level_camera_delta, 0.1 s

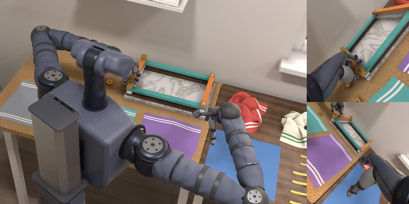R 310 1213 1144, 0 100 0, -4 0 100, 96, tips 15 -12 123, 21 106 124, 4 106 125, -13 107 122, -28 104 102. L 2 1277 1461, 0 100 0, -59 0 -81, 5, tips -2 -33 124, 31 -62 125, 6 -44 70, -10 -42 62, -22 -40 56. Base. Camera 2144, 5 69 72, 100 -8 0

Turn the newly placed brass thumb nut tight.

R500500500 L500500500500500500511t513508500i488492500m500500499r500500500l501500499 B500500500
